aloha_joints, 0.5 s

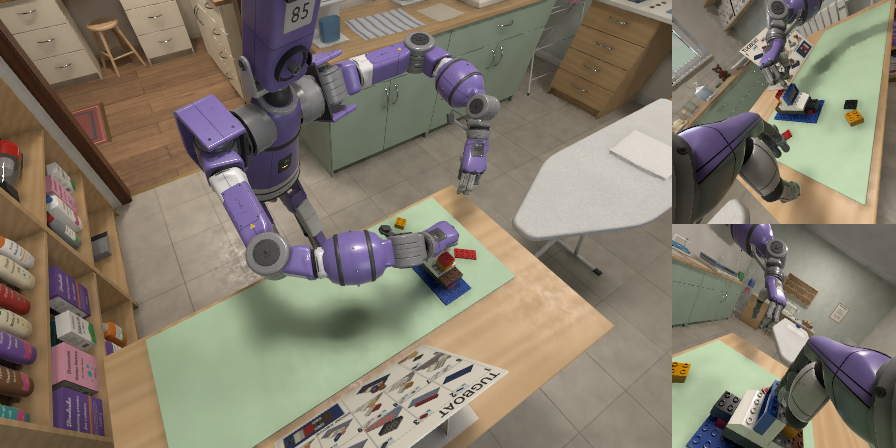R joints 94 19 -73 74 105 -46 -39, 554 106 990, 1 35 -94, 20 92 35, 0, tips 22 44 81, 17 47 124, 6 43 74, -10 40 66. L joints 136 77 -120 97 120 -52 -46, 479 336 1001, 0 0 -100, -59 81 0, 46, tips 16 -16 124, 24 -77 126, 6 -77 125, -10 -41 66. Torso joints 452. Base. Camera 733 -429 1729, -46 42 -79, 71 71 -3
[2.369, 1.344, -2.101, 1.693, 2.090, -0.914, -0.806, 0.48, 0.016, -0.016, 0.124, 0.024, -0.077, 0.126, 0.006, -0.077, 0.125, -0.010, -0.041, 0.066, 1.642, 0.336, -1.283, 1.293, 1.835, -0.811, -0.680, 0.00, 0.022, 0.044, 0.081, 0.017, 0.047, 0.124, 0.006, 0.043, 0.074, -0.010, 0.040, 0.066, 0.452, 0.000, 0.000, 0.000]

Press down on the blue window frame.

[2.372, 1.345, -2.099, 1.695, 2.089, -0.916, -0.803, 0.48, 0.016, -0.016, 0.124, 0.024, -0.077, 0.126, 0.006, -0.076, 0.125, -0.010, -0.041, 0.066, 1.658, 0.355, -1.281, 1.323, 1.820, -0.832, -0.647, 0.00, 0.021, 0.045, 0.081, 0.017, 0.046, 0.124, 0.006, 0.043, 0.074, -0.010, 0.041, 0.067, 0.452, 0.000, 0.000, 0.000]
